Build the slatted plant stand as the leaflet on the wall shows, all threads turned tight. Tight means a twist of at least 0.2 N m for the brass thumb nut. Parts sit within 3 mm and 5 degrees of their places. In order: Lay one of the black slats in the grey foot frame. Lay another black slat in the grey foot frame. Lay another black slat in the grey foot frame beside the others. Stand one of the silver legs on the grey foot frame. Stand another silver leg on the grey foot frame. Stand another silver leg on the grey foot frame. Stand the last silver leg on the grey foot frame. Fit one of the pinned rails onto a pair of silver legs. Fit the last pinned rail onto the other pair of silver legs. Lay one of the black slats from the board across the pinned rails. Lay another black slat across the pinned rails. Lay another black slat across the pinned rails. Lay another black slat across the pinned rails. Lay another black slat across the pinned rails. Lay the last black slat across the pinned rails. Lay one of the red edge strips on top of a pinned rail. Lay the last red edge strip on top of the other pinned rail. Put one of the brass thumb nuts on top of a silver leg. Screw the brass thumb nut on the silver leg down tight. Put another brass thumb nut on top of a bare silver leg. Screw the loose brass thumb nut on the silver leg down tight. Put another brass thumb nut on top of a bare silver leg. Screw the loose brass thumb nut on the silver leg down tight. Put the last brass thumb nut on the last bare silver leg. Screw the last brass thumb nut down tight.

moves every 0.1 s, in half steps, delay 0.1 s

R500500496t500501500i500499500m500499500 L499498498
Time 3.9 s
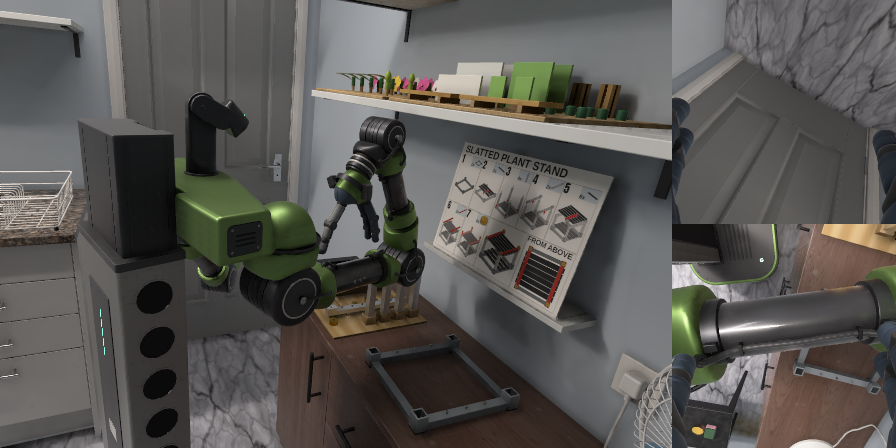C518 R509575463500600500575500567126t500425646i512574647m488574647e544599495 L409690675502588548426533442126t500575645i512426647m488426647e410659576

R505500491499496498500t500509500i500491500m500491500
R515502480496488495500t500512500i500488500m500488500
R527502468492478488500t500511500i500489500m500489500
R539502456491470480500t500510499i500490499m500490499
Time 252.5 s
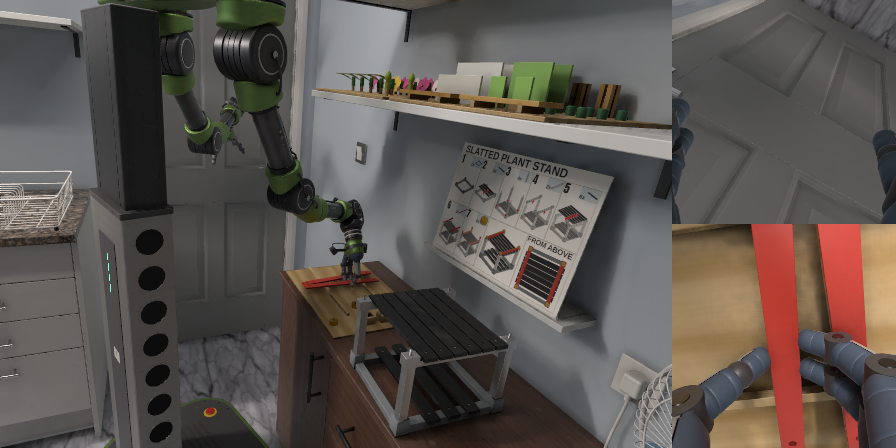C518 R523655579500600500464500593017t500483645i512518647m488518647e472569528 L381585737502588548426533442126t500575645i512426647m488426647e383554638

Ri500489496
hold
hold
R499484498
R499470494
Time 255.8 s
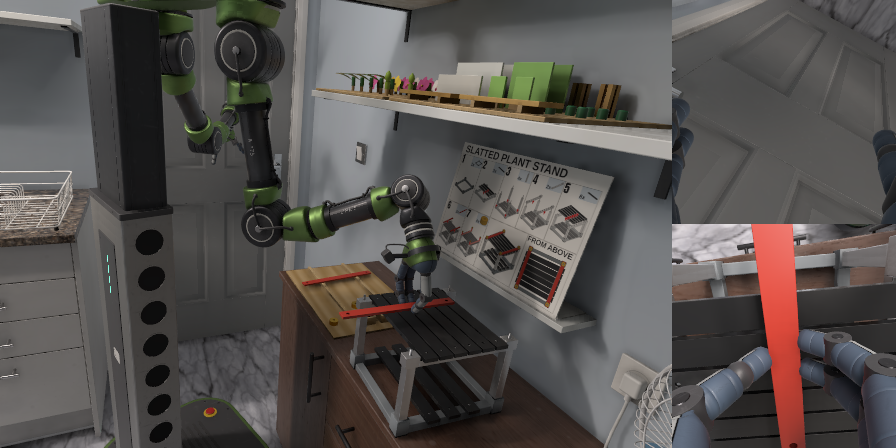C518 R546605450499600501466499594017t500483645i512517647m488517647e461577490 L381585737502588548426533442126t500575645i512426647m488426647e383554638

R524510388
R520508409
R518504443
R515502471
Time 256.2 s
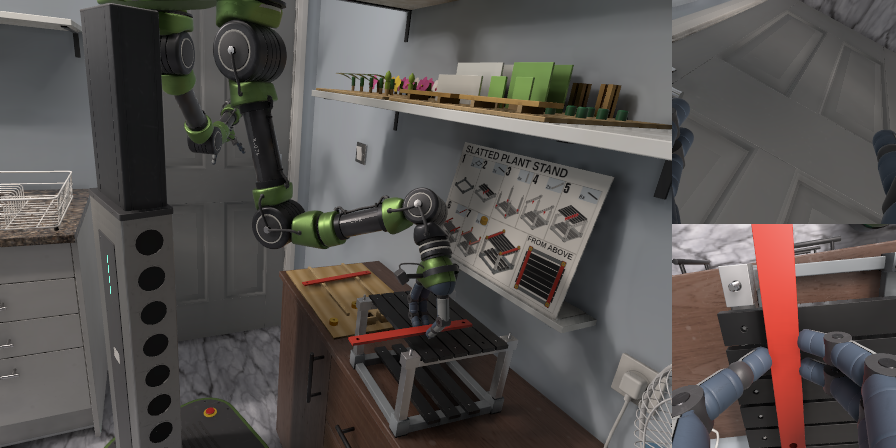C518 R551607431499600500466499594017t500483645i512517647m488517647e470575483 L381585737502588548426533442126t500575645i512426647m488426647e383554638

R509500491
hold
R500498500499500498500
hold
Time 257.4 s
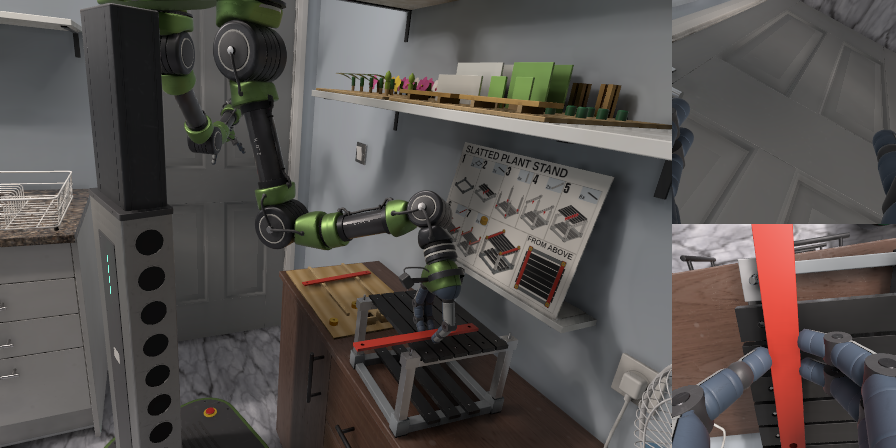C518 R552607430500600500466500594017t500483645i512517647m488517647e471575482 L381585737502588548426533442126t500575645i512426647m488426647e383554638

R536500506
R557500509
R566500510501500502500
R570500510501500502500
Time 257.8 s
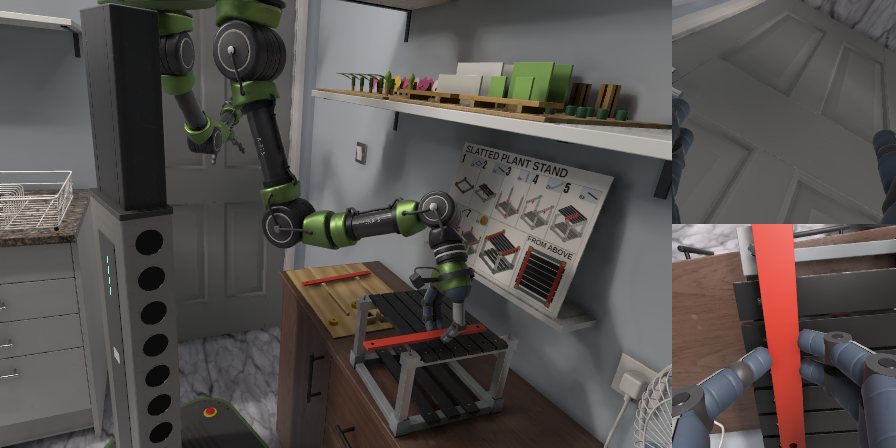C518 R558607431499600500466499594017t500483645i512517647m488517647e475574481 L381585737502588548426533442126t500575645i512426647m488426647e383554638

R570500510503500503500
R567500511
R561498509
R547502507500500500500
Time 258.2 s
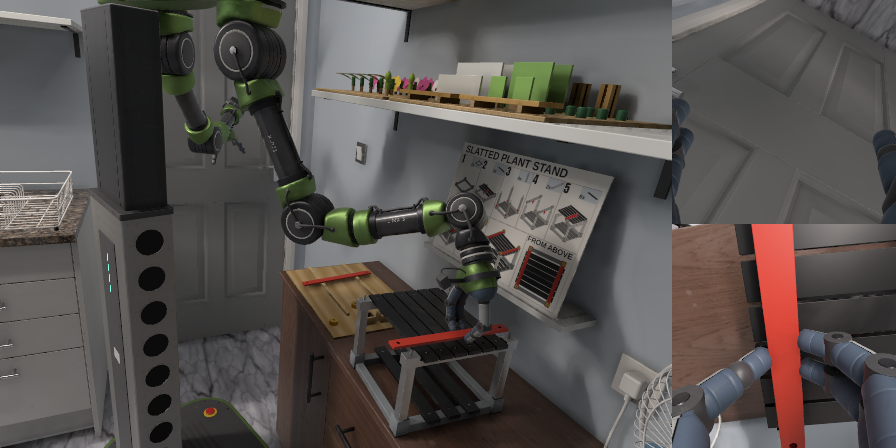C518 R570608433497600502466497594017t500483645i512517647m488517647e486569479 L381585737502588548426533442126t500575645i512426647m488426647e383554638

R533506505
R516508501
R506504499500500500500
hold
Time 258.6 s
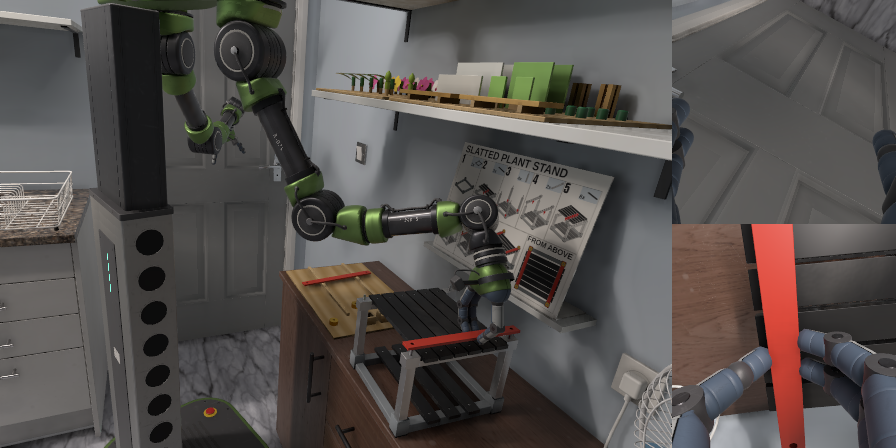C518 R576609434497600501466497594017t500483645i512517647m488517647e491567478 L381585737502588548426533442126t500575645i512426647m488426647e383554638

hold
R497498499t500511496
hold
R497502499
R497508499
R497514499
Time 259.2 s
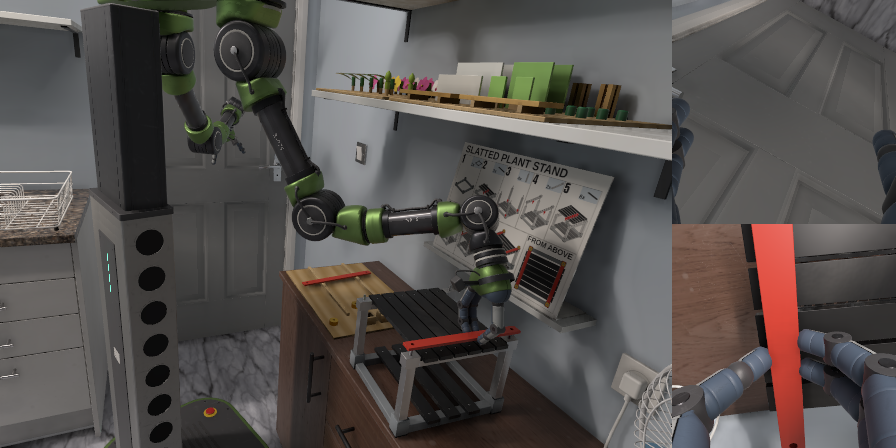C518 R576609434497600502466497594017t500483645i512517647m488517647e492567478 L381585737502588548426533442126t500575645i512426647m488426647e383554638

R497516499
R497514499
hold
hold
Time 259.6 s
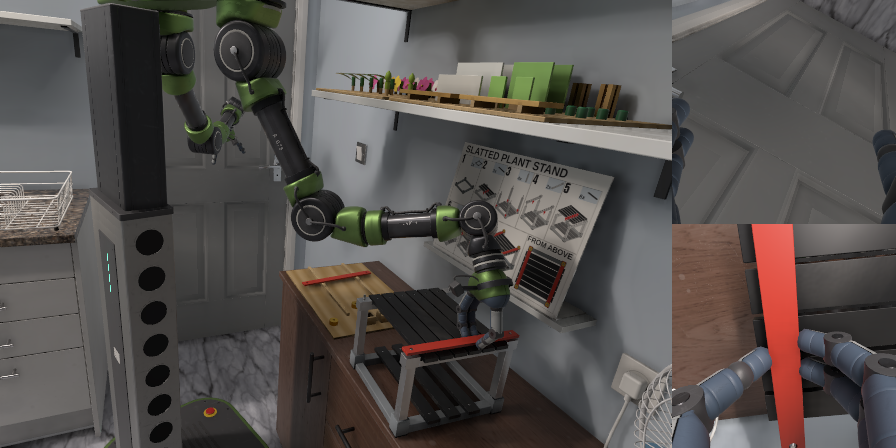C518 R576612434497600502466497594017t500483645i512517647m488517647e491567478 L381585737502588548426533442126t500575645i512426647m488426647e383554638

R497502499502500499500
hold
hold
R499502498500500500500t500508497i500492497m500492497
Rt500503499i500497499m500497499
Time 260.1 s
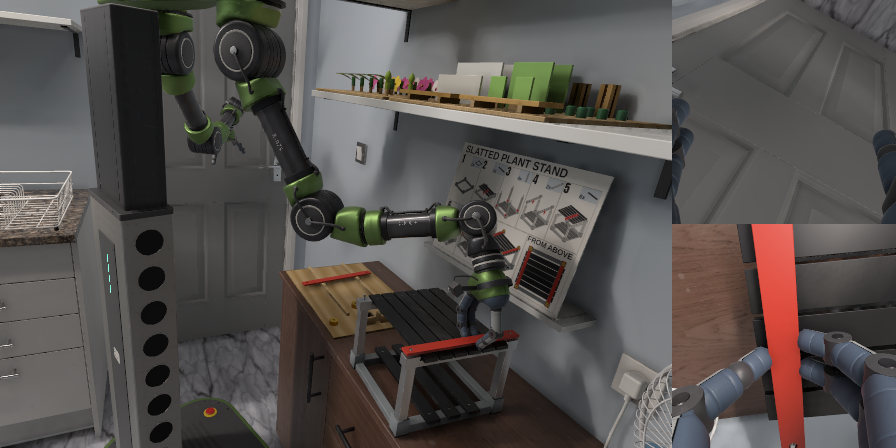C518 R576612434497600502466497594017t500483645i512517647m488517647e491567478 L381585737502588548426533442126t500575645i512426647m488426647e383554638

Rt500499500i500501500m500501500
Rt500498500i500502500m500502500
Rt500496500i500503500m500503500
Rt500495500i500504500m500504500
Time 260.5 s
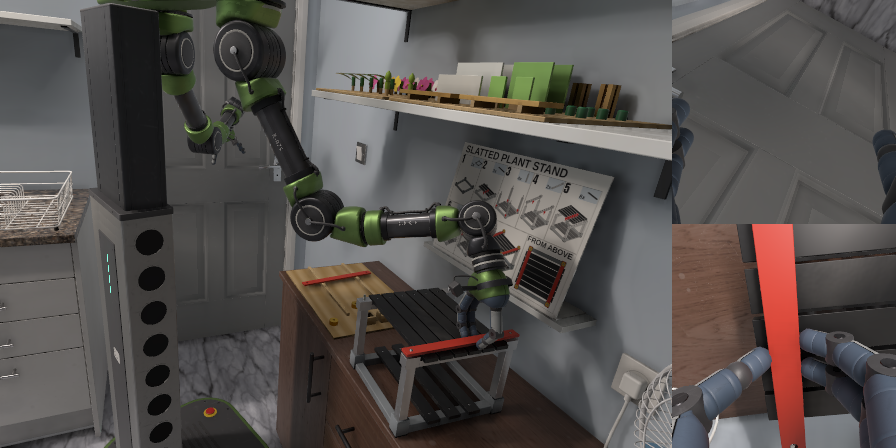C518 R576612434497600502466498594020t500482645i512520647m488519647e491567478 L381585737502588548426533442126t500575645i512426647m488426647e383554638

Rt500493501m500505500
Rt500493501
Rt500497500m500504500
R497500499m500504500
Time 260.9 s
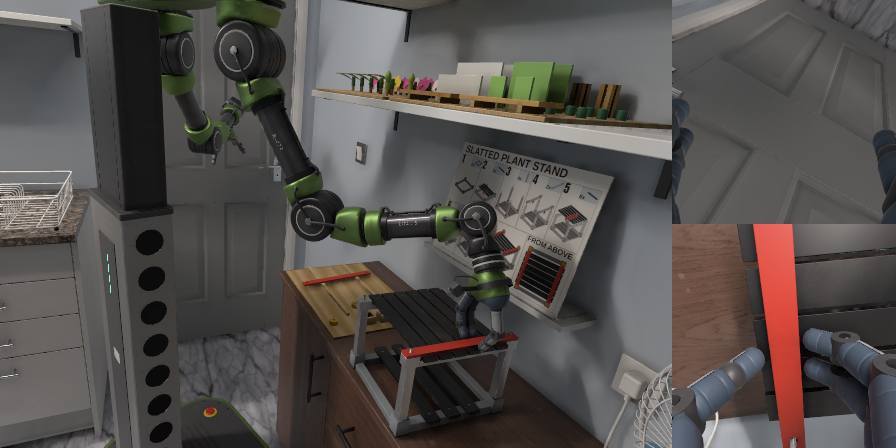C518 R576612434497600502466497594030t500475646i512522647m488522646e491567478 L381585737502588548426533442126t500575645i512426647m488426647e383554638

Rt500501500i500501500
hold
Rm500501501
hold
Ri500501500m500500501
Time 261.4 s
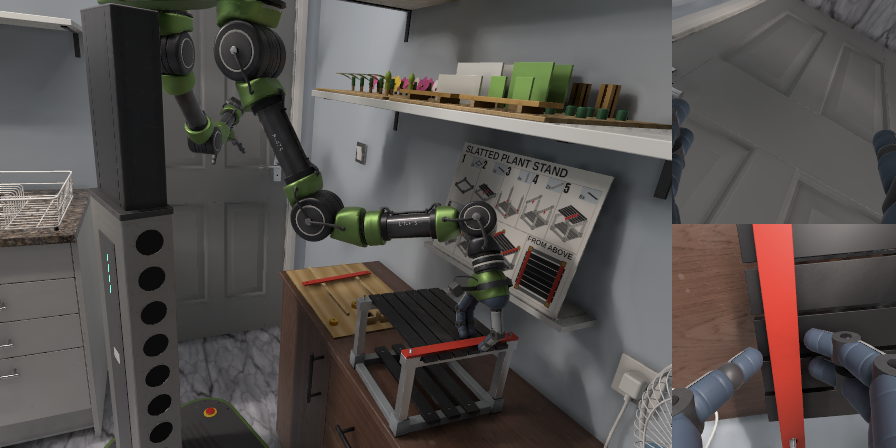C518 R576612434497600502466497594031t500476646i512523647m488525647e491567478 L381585737502588548426533442126t500575645i512426647m488426647e383554638

R499492498
R499480498
R495468509t500502500i500499500m500499500
R487464530t500505499i500496499m500495499
R475464560499498498500t500501500i500499500m500497500
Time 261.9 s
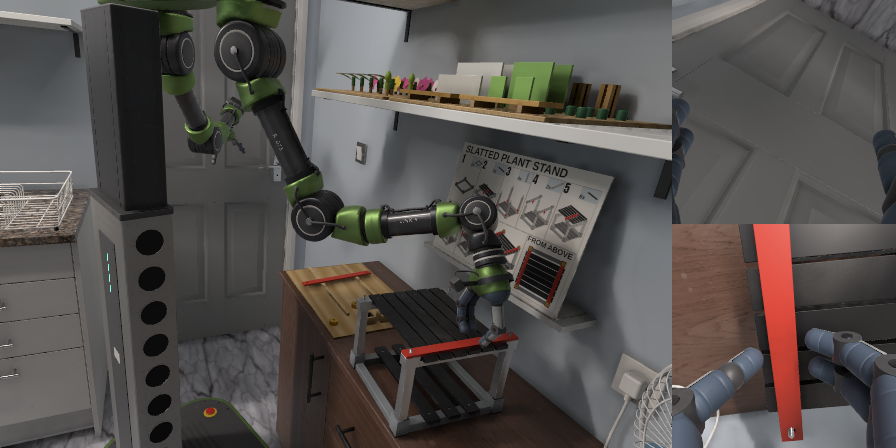C518 R576608435497600502466497594030t500477645i512523647m488525647e491567478 L381585737502588548426533442126t500575645i512426647m488426647e383554638

R463462587m500498500
R454466607499496498500
R448474618
R446484622502496499500
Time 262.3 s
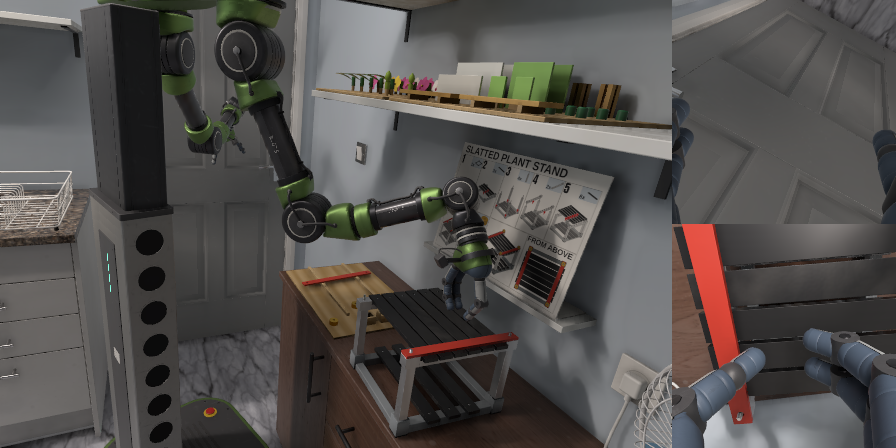C518 R570602450499600501464499593028t500477645i512522647m488522647e485570484 L381585737502588548426533442126t500575645i512426647m488426647e383554638

R443494621502496499500
R443504621502496499500
R442512619
R442520619502496499500
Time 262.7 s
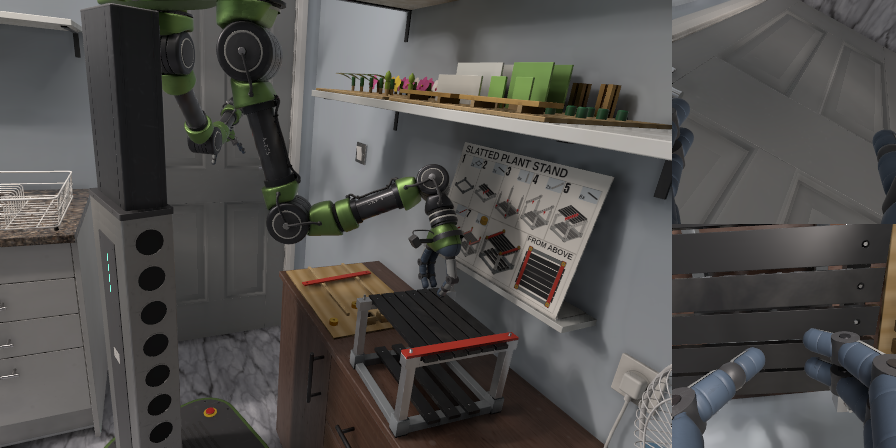C518 R561602471499600501462499593028t500477645i512522647m488522647e475575491 L381585737502588548426533442126t500575645i512426647m488426647e383554638

R441526617501496497500
R440532615501496497500
R440536613
R441540611502496499500
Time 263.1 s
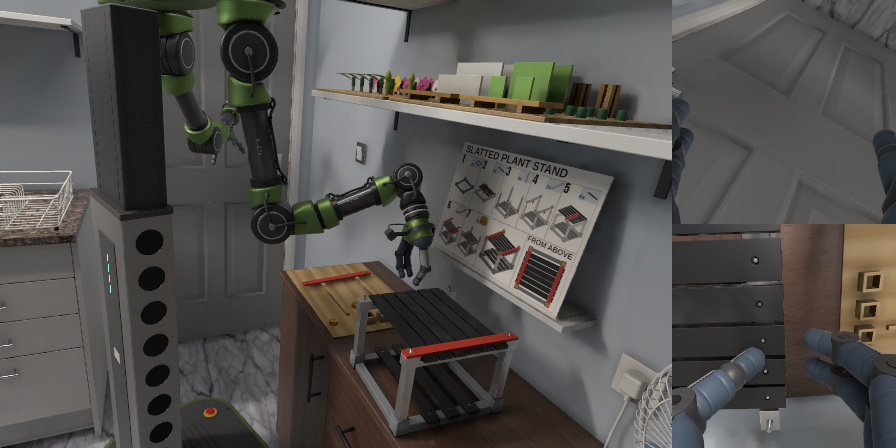C518 R551606492501600501460500592028t500477645i512522647m488522647e463577495 L381585737502588548426533442126t500575645i512426647m488426647e383554638

R442544610502496499500
R442550610504494498500
R443554607
R443558605504496498500
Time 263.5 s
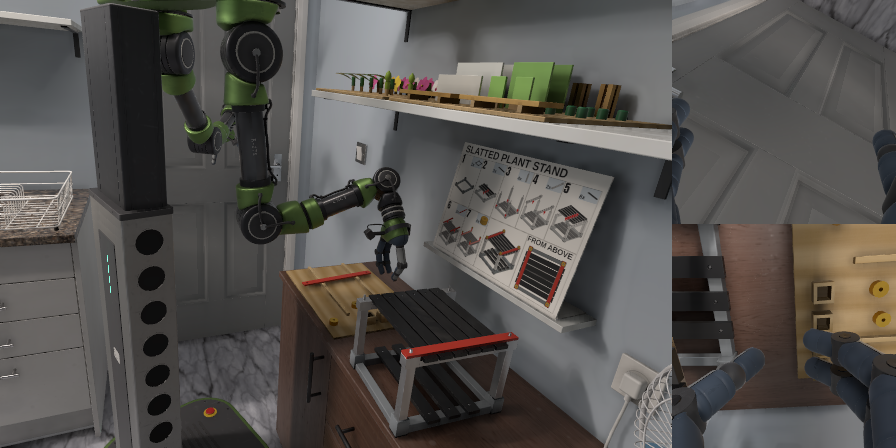C518 R540615513502600501458500591028t500477645i512522647m488522647e454578495 L381585737502588548426533442126t500575645i512426647m488426647e383554638

R444560603504496498500
R443562601504494498500
R442564599
R440562600504496498500
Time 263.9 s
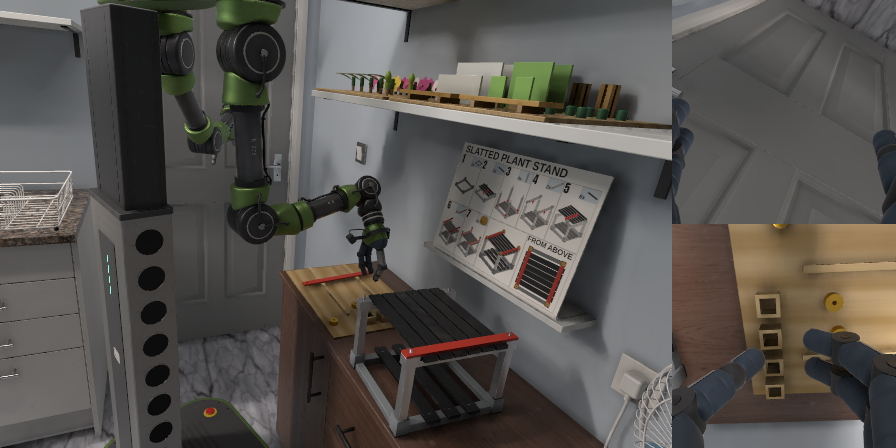C518 R530626532504600502455500589028t500477645i512522647m488522647e451578495 L381585737502588548426533442126t500575645i512426647m488426647e383554638

R437560599504496500500
R434556601503496501500
R431554600502496504500
R429550600
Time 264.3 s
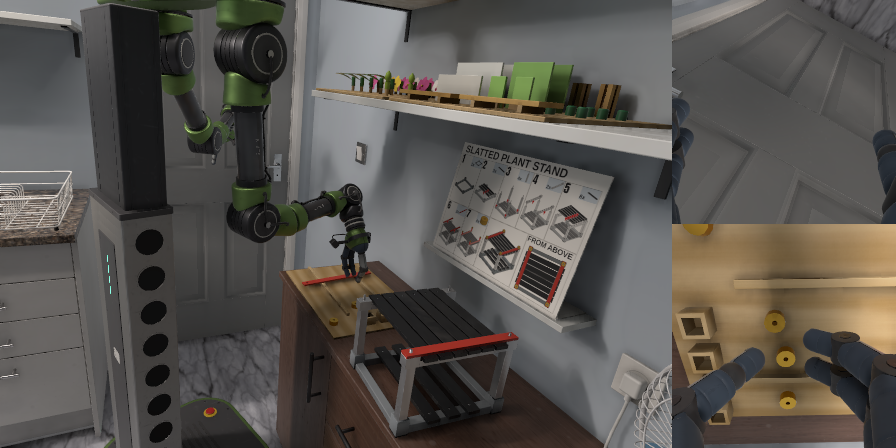C518 R520635547504600503454499589028t500477645i512522647m488522647e452578496 L381585737502588548426533442126t500575645i512426647m488426647e383554638

R427544599500496504500
R424540598
R422538599498498505500
R427534590498498505500
